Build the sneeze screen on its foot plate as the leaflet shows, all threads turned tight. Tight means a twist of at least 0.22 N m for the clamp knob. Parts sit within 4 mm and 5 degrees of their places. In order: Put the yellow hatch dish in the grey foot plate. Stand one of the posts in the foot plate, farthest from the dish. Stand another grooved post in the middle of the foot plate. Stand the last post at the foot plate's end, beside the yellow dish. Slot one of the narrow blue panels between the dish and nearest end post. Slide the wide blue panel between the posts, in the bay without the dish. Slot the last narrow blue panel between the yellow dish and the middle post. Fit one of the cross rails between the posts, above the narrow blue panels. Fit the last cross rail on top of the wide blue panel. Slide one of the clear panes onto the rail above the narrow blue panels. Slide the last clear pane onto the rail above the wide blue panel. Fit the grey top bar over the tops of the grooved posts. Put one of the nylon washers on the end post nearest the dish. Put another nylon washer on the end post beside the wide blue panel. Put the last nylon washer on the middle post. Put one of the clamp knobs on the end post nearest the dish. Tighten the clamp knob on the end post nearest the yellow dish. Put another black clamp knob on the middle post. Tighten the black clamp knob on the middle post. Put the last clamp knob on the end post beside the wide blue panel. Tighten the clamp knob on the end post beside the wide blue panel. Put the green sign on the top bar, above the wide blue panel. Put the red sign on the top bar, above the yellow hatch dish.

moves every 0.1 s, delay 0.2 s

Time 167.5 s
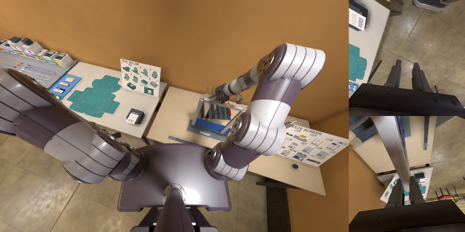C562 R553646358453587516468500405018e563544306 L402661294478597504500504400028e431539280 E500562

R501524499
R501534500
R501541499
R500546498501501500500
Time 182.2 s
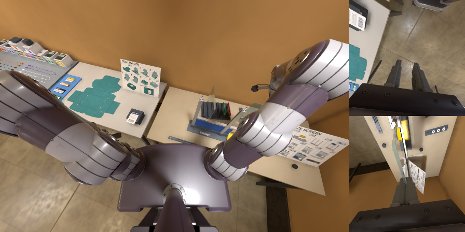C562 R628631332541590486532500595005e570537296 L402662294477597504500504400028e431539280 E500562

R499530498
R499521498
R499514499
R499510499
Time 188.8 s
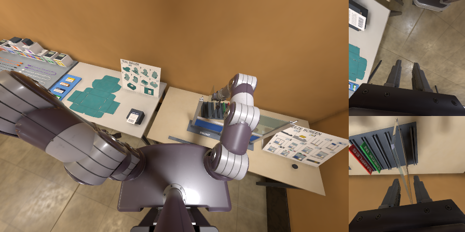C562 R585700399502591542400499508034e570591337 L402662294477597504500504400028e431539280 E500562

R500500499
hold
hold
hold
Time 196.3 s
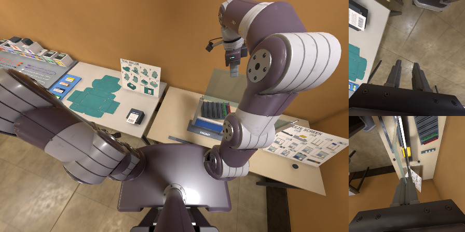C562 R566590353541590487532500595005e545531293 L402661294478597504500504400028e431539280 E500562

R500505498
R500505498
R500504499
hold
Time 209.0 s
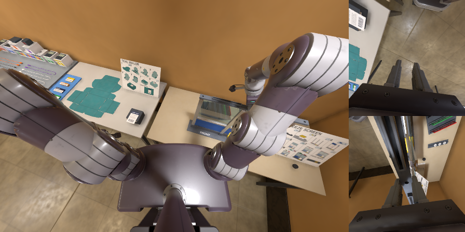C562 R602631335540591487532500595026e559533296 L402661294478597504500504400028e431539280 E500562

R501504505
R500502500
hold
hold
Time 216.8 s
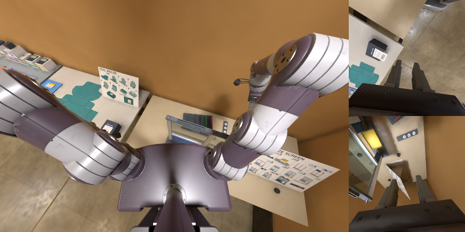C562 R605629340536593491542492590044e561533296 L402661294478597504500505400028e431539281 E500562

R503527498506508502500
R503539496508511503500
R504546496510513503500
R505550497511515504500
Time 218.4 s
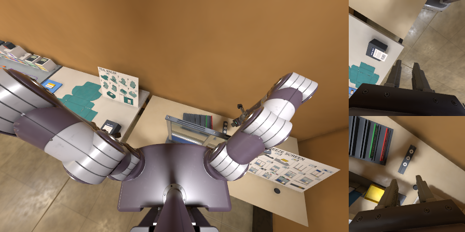C562 R611692339511597520593483534044e593572313 L402661294478597504500504400028e431539280 E500562

R502540501509517505500
R501540500509517505500e514543501
R502540500509517504500
R502540500509516503500
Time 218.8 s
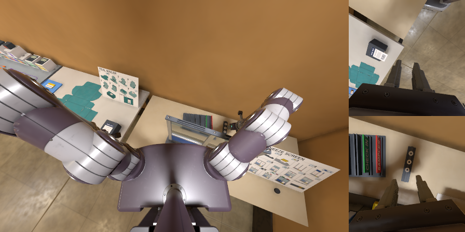C562 R613712340508594532599490505044e599590313 L402661294478597504500504400028e431539280 E500562

R501537499508516503500
R500531499507514503500
R500523499506510502500
R500512499504506500500
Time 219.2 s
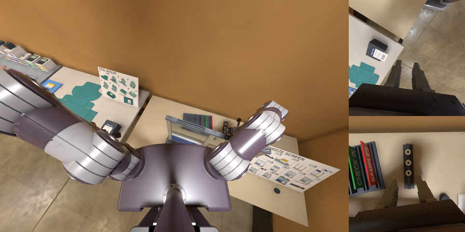C562 R613730340511591541598497479044e602609312 L401661294477597504500504400028e430539280 E500562

R500503499
hold
hold
hold
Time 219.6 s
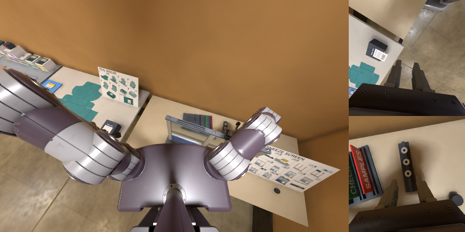C562 R613737340514588545595500470044e602617311 L401661294477597504500504400028e431539280 E500562

hold
R502506503
R505513507499500500500
R507519511
R506522512
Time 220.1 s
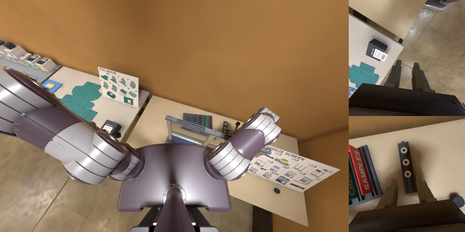C562 R614739341514588545595500470044e602618311 L402661294477597504500504400028e431539280 E500562

R505522511500500499500
R503519509
R502513506
R501507504
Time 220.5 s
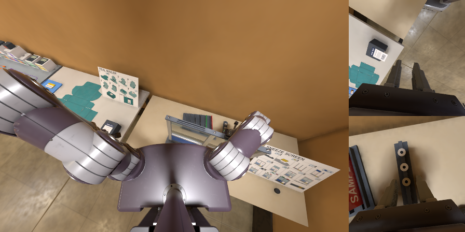C562 R617749346514589544595499470044e600628312 L401661294477597504500504400028e431539280 E500562

R500503502
hold
hold
R500499499500500500460
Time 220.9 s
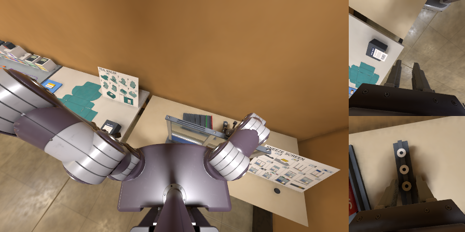C562 R617752348515589544595499470044e598633312 L402661294477597504500504400028e431539280 E500562

R500499499500500500460
R500499499500500500460
R500499500500500500490
R500499500500500500490
R499500499500500500490
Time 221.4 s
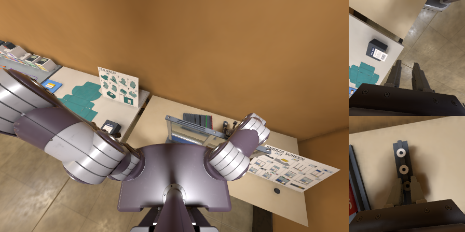C562 R617752348515589544595499470021e599633312 L402661294477597504500504400028e431539280 E500562

R499500499
hold
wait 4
R499491499
R500480499
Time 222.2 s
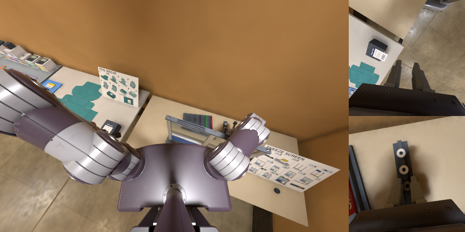C562 R617752348515589544595499470021e599633312 L402661294477597504500504400028e431539280 E500562

R504470499500502502500
R507462498499505504500
R511457496497509505500
R515453494496513507500
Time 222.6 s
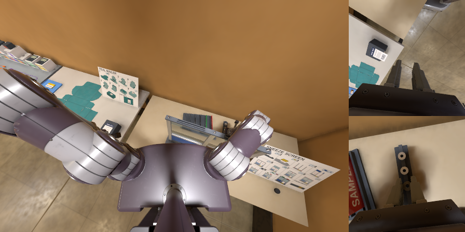C562 R618745347514589544595500468021e600625313 L402661294477597504500504400028e431539280 E500562

R517452493496515508500
R517451492496516507500
R516450490495517505500
R514450489495517504500
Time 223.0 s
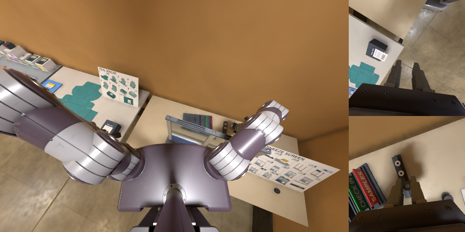C562 R624725345513592537587507452021e604605313 L402661294477597504500504400028e431539280 E500562

R512449487495518503500
R510450486495518502500
R507451485496518500500
R506452484496518499500
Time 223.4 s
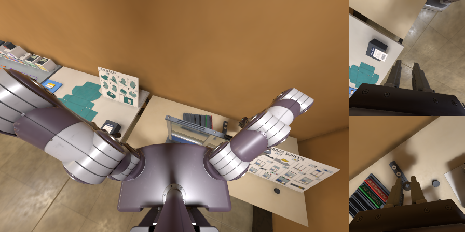C562 R631703341516595528572508431021e604583311 L401661294477597504500504400028e431539280 E500562

R504453483496518499500
R504454483497518499500
R504454483498519498500
R503455483498518498500
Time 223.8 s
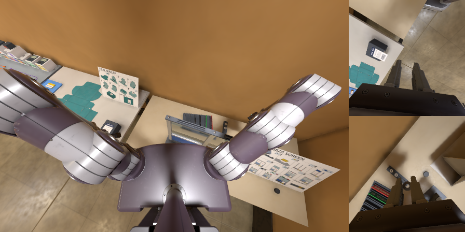C562 R634683334523596518551504414021e599564306 L402661294477597504500504400028e431539280 E500562

R501456483498518497500
R499458483498518497500
R498459483498519497500
R498460483499519496500
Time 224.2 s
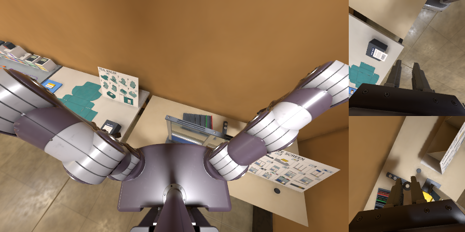C562 R635663327529595509526501403021e590549300 L401661294477597504500504400028e431539280 E500562

R498462483499518495500
R497464483499517494500
R497465482499517493500
R497466483499516493500
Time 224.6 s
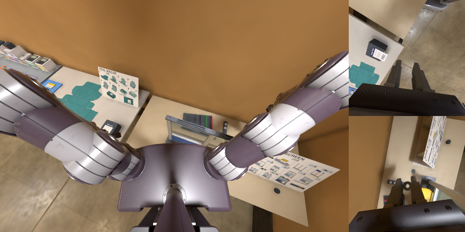C562 R634646320536593499498499400021e579539293 L402661294477597504500504400028e431539280 E500562

R497472486499514495500
R498478489499511496500
R499487494499506498500
hold
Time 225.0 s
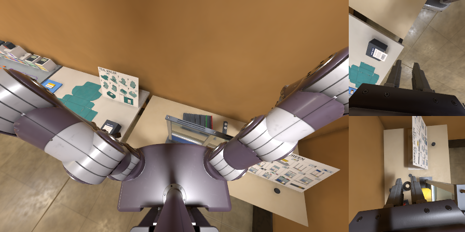C562 R633633313543590490478500403021e570533287 L402661294477597504500504400028e431539280 E500562

hold
hold
B499501500
B493506500
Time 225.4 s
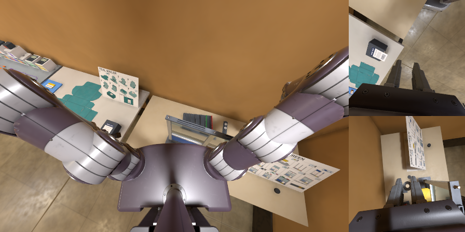C562 R633629311544589486470499405021e569532286 L402661294477597504500504400028e431539280 E500562

B483517499
B473527498
B466535498
B463538498
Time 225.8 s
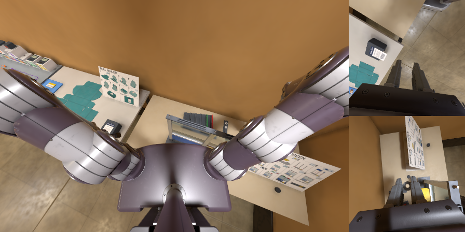C562 R632630310543589485470498405021e566532283 L401661293477597504500504400028e428539278 E500562

B464537498
B469530498
B479520498
B491509499
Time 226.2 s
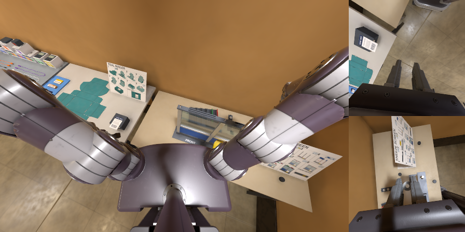C562 R633628311544589486470500405021e567532284 L401661294478597505500505400028e430539279 E500562

hold
hold
hold
hold
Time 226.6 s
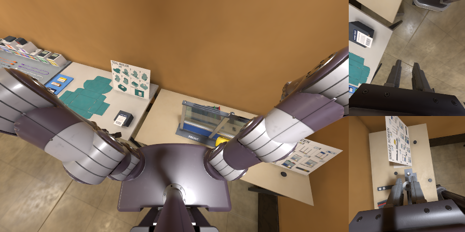C561 R634629312544589486470499405021e570532287 L402661295478597505500505400028e432539282 E500562

R496497495
hold
hold
hold
